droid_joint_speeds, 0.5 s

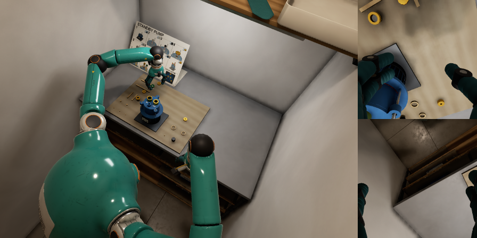R joints -5 140 77 104 -39 104 154, 325 -180 358, 0 0 -100, 0 100 0, 126, tips 0 -75 146, 12 74 147, -12 74 147. L joints 105 96 -70 90 -76 96 22, 497 443 166, 0 -1 -100, 100 2 0, 66, tips 0 45 146, 12 -38 147, -12 -38 147. Torso joints 400. Base. Camera 72 -377 1145, 36 45 -82, 87 -49 11

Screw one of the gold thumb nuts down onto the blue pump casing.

[0.00, 0.00, 0.00, 0.00, 0.00, 0.00, 0.00, 0.00, 0.000, 0.000, 0.000, 0.000, 0.000, 0.000, 0.000, 0.000, 0.000, -0.13, -0.46, -0.25, -1.20, -0.07, -0.23, 1.10, 0.68, 0.000, -0.019, 0.000, 0.000, 0.014, 0.000, 0.000, 0.014, 0.000, 0.001, 0.000, 0.000, 0.000]
